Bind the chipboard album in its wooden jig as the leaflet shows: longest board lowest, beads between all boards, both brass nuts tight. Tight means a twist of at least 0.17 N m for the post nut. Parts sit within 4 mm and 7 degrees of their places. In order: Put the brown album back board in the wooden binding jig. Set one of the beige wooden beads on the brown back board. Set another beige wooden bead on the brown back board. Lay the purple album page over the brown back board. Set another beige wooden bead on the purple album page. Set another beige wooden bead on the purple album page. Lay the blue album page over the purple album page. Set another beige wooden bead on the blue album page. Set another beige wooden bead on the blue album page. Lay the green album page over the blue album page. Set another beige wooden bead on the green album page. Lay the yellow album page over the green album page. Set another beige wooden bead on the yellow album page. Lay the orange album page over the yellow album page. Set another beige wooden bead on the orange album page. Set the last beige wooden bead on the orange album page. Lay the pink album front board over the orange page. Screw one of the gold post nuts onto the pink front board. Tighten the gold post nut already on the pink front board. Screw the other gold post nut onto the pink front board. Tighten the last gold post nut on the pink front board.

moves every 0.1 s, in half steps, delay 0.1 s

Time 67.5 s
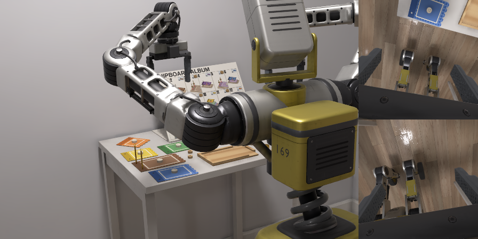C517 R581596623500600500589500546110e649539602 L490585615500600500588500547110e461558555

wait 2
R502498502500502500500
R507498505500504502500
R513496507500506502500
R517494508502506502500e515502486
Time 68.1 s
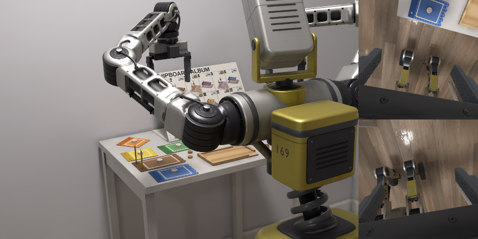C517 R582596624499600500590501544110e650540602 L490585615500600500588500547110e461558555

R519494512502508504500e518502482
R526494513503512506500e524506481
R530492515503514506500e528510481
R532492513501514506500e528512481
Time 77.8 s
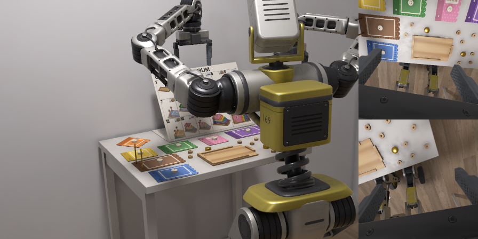C517 R598603690500600500594500533108e665560665 L509586684500600500594500533110e471558629

R536570518500500500460 L453554471500496500460e449502451
R530592517500500500460 L444566462500494500462e440520446
R517604510500500500476 L439574458500494500500e440534446
R506608501 L437576460500494500500e446538447
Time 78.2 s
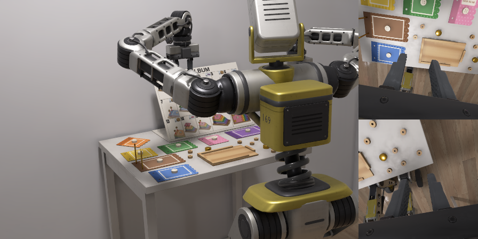C517 R605620693500600500595500533029e670567663 L498599677500600500593500537036e461560620

R500608500 L437572460500494500500
R500608500 L439572460500492500500
R500608500 L439574460498492500500
R500602498e488522515 L440576462498494500500
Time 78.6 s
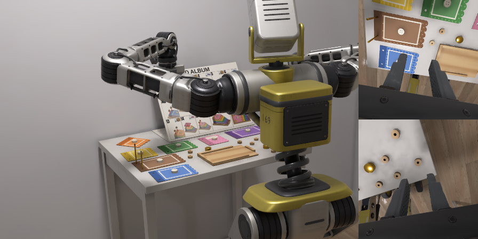C517 R606644694500600500594500533029e671575665 L484615668500600500591500542036e450569607

R500578498e487516513 L448582467500496500500
R500550500 L461588474500496500500
R500524502 L478596486
L493602495
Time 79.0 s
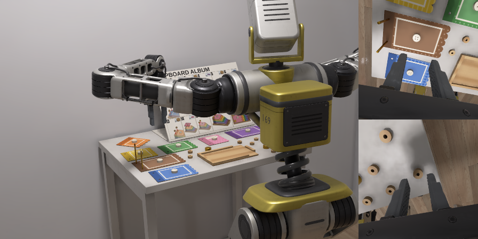C517 R606660693500600500594500533029e669580668 L474634661500600500589500545036e444578596

R500500500 L498602498
L500596500
L500572502
L500546500
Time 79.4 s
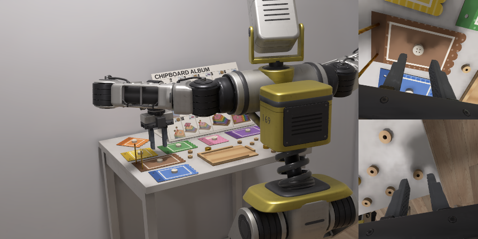C517 R606660693500600500594500533029e669580668 L474656661500600499589500545036e443586597

L500522500
hold
hold
hold
L500516498
